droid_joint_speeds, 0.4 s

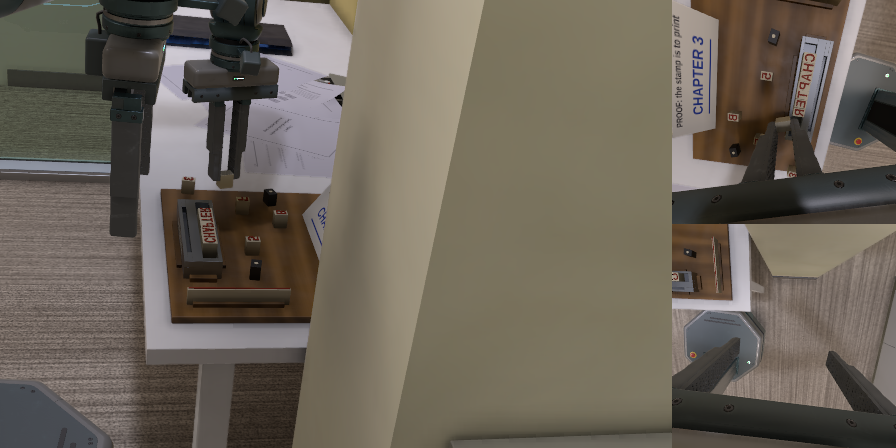R joints 11 81 -15 144 -99 95 -124, 333 -403 273, 0 0 -100, 0 -100 0, 128. L joints 66 19 -97 115 63 -87 32, 434 10 116, 1 0 -100, -92 -40 0, 20. Torso joints 813. Camera 404 -1240 686, 15 88 -45, 99 -10 13

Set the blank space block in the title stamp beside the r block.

[0.00, 0.00, 0.00, 0.00, 0.00, 0.00, 0.00, 0.00, -0.01, 0.01, -0.15, 0.07, -0.10, 0.09, -0.38, 0.88, -0.001]
